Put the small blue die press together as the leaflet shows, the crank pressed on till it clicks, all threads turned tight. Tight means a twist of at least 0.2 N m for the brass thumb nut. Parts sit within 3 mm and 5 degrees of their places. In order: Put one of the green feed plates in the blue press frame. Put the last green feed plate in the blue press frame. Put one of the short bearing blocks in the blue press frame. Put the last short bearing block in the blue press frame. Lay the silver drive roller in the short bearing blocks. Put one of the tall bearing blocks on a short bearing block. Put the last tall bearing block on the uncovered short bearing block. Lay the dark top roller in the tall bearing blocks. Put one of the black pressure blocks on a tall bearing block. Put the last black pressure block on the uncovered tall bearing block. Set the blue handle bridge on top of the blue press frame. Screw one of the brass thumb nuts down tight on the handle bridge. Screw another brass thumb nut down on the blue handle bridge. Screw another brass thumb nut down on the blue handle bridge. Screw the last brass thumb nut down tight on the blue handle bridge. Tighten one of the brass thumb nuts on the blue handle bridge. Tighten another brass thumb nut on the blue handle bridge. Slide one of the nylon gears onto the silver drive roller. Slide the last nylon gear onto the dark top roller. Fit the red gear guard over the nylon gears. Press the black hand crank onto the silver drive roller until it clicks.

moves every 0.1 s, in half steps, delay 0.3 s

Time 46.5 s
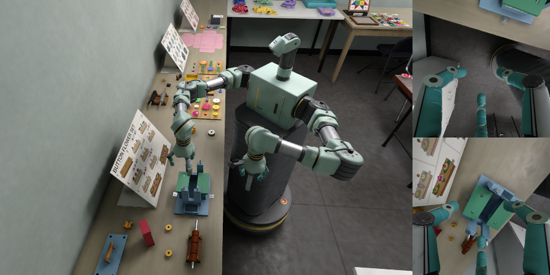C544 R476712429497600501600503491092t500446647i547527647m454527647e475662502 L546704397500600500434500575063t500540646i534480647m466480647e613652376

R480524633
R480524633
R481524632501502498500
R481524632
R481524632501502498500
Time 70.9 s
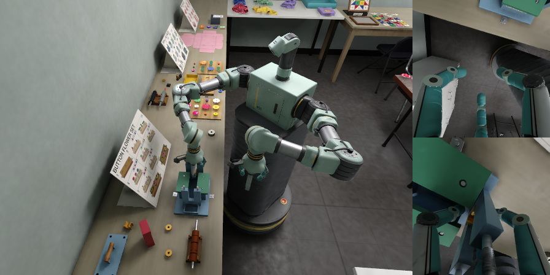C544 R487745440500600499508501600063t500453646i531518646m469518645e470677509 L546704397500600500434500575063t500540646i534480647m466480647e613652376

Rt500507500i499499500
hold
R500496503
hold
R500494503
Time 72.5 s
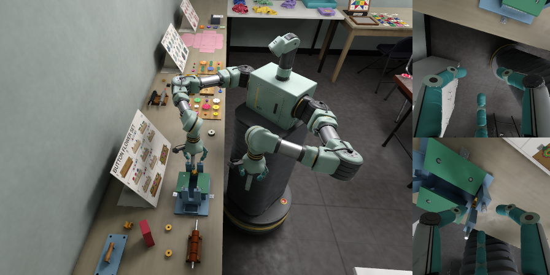C544 R487723441500600499508501600062t500461647i534519646m466519646e471661510 L546704397500600500434500575063t500540646i534480647m466480647e613652376

R503448503
R500474503
hold
R500496503
hold
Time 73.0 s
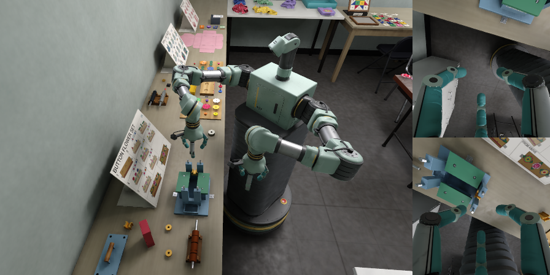C544 R487705441500600499508501600062t500461647i534519646m466519646e473650510 L546704397500600500434500575063t500540646i534480647m466480647e613652376

hold
B500501498
B501504491
B503509482
B505515472
B506519463
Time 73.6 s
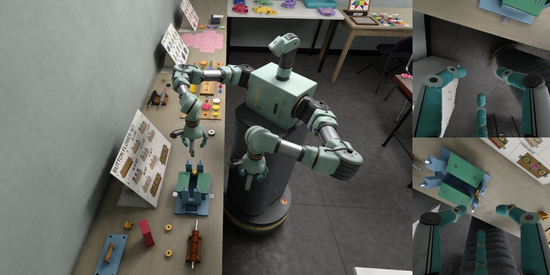C544 R486704441500600499508501600062t500461647i534519646m466519646e473650511 L546704397500600500435500576063t500540646i534480647m466480647e612652376

B507523454
B509527446
B511531439
B512534432
B513537427
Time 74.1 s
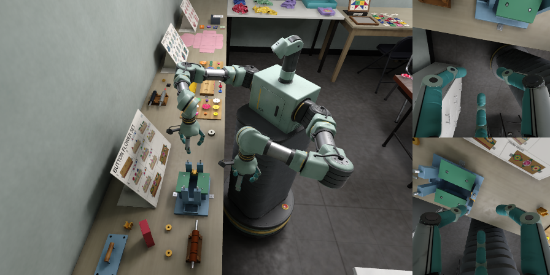C544 R482704447500600499521501598062t500461647i534519646m466519646e478650518 L535704395500600500445500583063t500540646i534480647m466480647e596652365

B513539422
B514540419
B515541417
B515542417
B515542417
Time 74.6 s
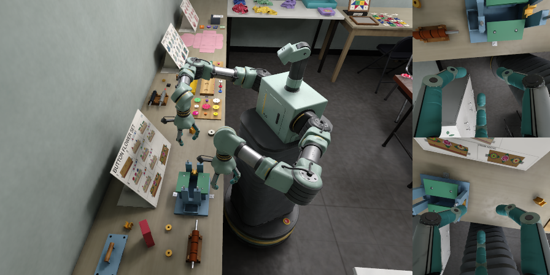C544 R475704460500600499546501589062t500461647i534519646m466519646e491650531 L513704396500600500469500595063t500540646i534480647m466480647e563652351

B515541419
B514539421
B513537425
B512535430
B511532436
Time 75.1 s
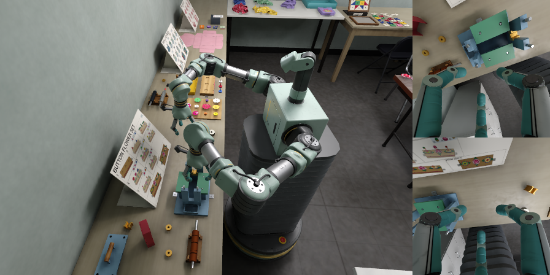C544 R471704476500600499570501571062t500461647i534519646m466519646e508650539 L489704405500600500499500600063t500540646i534480647m466480647e523652346

B510529443
B508525451
B507521459
B505516468
B503511478
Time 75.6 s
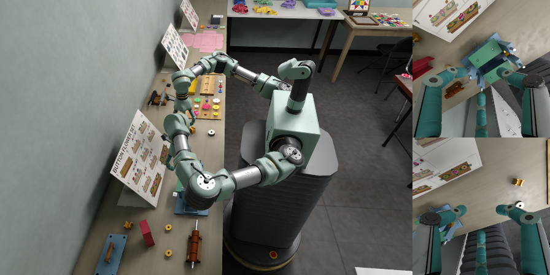C544 R472704489499600499584501554062t500461647i534519646m466519646e520650542 L473704416500600500521500598063t500540646i534480647m466480647e497652350

B502506488
hold
hold
hold
hold
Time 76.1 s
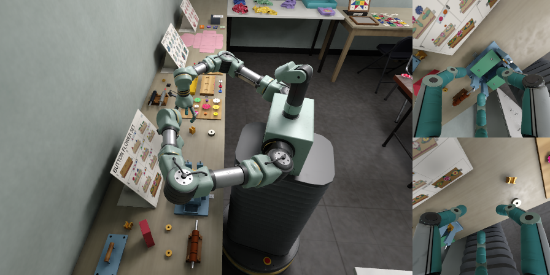C544 R474704495499600499590501545062t500461647i534519646m466519646e527650543 L467704422500600500531500595063t500540646i534480647m466480647e483652354

L494480492
L483468480500498500500
L457476455500496500500
L434502432500494500500
L414520415500492500500
